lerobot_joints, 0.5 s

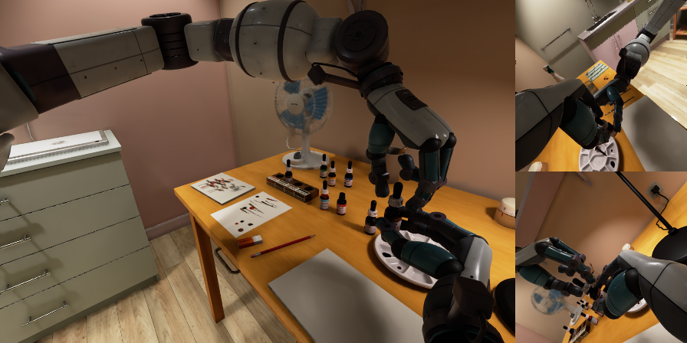R joints 40 48 -23 128 14 -20 121, 674 -109 154, 34 94 -5, 94 -34 1, 19, tips 21 35 153, 34 74 155, 8 74 154. L joints 139 28 -103 100 123 -50 -36, 673 -101 207, -1 0 -100, 10 99 -1, 16, tips 22 -33 153, 23 -84 155, 9 -54 92. Torso joints 315. Base. Camera 306 -256 410, 50 77 -40, 82 -57 -7
{"right_j1.pos": 40.0, "right_j2.pos": 48.2, "right_j3.pos": -23.4, "right_j4.pos": 128.3, "right_j5.pos": 13.7, "right_j6.pos": -19.7, "right_j7.pos": 121.0, "right_grip.pos": 16, "right_thumb_x.pos": 21.1, "right_thumb_y.pos": 35.0, "right_thumb_z.pos": 153.5, "right_index_x.pos": 34.3, "right_index_y.pos": 73.6, "right_index_z.pos": 154.9, "right_middle_x.pos": 8.0, "right_middle_y.pos": 74.1, "right_middle_z.pos": 154.5, "left_j1.pos": 138.8, "left_j2.pos": 28.4, "left_j3.pos": -102.9, "left_j4.pos": 99.6, "left_j5.pos": 123.1, "left_j6.pos": -50.3, "left_j7.pos": -35.8, "left_grip.pos": 14, "left_thumb_x.pos": 21.6, "left_thumb_y.pos": -32.7, "left_thumb_z.pos": 152.9, "left_index_x.pos": 22.9, "left_index_y.pos": -84.2, "left_index_z.pos": 154.6, "left_middle_x.pos": 8.5, "left_middle_y.pos": -54.2, "left_middle_z.pos": 92.4, "t1.pos": 315.4, "forward.pos": 0.0, "left.pos": 0.0, "turn_left.pos": 0.0}

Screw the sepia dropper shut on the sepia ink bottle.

{"right_j1.pos": 40.0, "right_j2.pos": 48.2, "right_j3.pos": -23.4, "right_j4.pos": 128.3, "right_j5.pos": 13.6, "right_j6.pos": -19.7, "right_j7.pos": 121.0, "right_grip.pos": 3, "right_thumb_x.pos": 25.8, "right_thumb_y.pos": 70.4, "right_thumb_z.pos": 141.1, "right_index_x.pos": 31.4, "right_index_y.pos": 57.7, "right_index_z.pos": 148.9, "right_middle_x.pos": 7.3, "right_middle_y.pos": 57.4, "right_middle_z.pos": 146.5, "left_j1.pos": 155.1, "left_j2.pos": 26.1, "left_j3.pos": -121.6, "left_j4.pos": 110.8, "left_j5.pos": 100.1, "left_j6.pos": -29.3, "left_j7.pos": 18.6, "left_grip.pos": 13, "left_thumb_x.pos": 21.7, "left_thumb_y.pos": -33.4, "left_thumb_z.pos": 152.9, "left_index_x.pos": 23.2, "left_index_y.pos": -84.0, "left_index_z.pos": 154.9, "left_middle_x.pos": 8.4, "left_middle_y.pos": -54.5, "left_middle_z.pos": 92.9, "t1.pos": 316.1, "forward.pos": 0.2, "left.pos": 0.1, "turn_left.pos": 0.0}
